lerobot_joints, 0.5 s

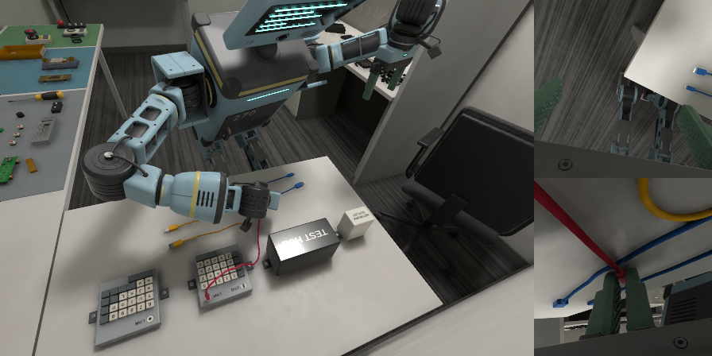R joints 123 52 -104 111 -50 68 -87, 388 -145 18, -47 53 -71, -74 -67 -1, 7. L joints 157 45 -83 104 122 -111 67, 429 216 311, 0 0 -100, 0 -100 0, 110. Torso joints 296. Base. Camera 776 -466 628, -53 44 -73, 58 81 8
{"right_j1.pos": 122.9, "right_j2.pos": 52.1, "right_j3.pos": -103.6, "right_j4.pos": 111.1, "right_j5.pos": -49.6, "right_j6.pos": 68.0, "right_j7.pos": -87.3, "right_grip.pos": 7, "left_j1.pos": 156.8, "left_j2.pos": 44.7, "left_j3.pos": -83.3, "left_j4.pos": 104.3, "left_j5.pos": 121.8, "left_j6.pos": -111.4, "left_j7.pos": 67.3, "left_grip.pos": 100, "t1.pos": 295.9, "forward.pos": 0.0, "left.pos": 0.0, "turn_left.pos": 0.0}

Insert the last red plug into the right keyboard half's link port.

{"right_j1.pos": 129.7, "right_j2.pos": 58.6, "right_j3.pos": -102.6, "right_j4.pos": 114.7, "right_j5.pos": -53.8, "right_j6.pos": 71.6, "right_j7.pos": -88.6, "right_grip.pos": 0, "left_j1.pos": 156.7, "left_j2.pos": 44.7, "left_j3.pos": -83.4, "left_j4.pos": 104.4, "left_j5.pos": 121.7, "left_j6.pos": -111.3, "left_j7.pos": 67.3, "left_grip.pos": 100, "t1.pos": 297.0, "forward.pos": 0.0, "left.pos": 0.0, "turn_left.pos": 0.0}
